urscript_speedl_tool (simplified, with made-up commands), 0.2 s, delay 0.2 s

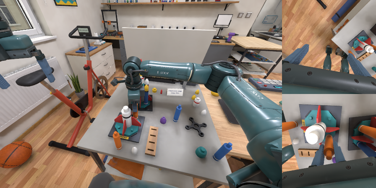R -29 372 373, 0 100 0, -4 0 100, 25. L -346 171 284, 0 100 0, 95 0 30, 110. Base. Camera 494, 0 62 79, 100 0 0

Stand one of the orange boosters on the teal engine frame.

right: speedl(in_tool([0.000, -0.001, 0.019, 0.00, 0.00, 0.00]), a=5)
right: rq_move(252)
left: speedl(in_tool([0.000, 0.000, 0.000, 0.00, 0.00, 0.00]), a=5)
left: rq_move(0)
set_base([0.000, 0.000, 0.00])
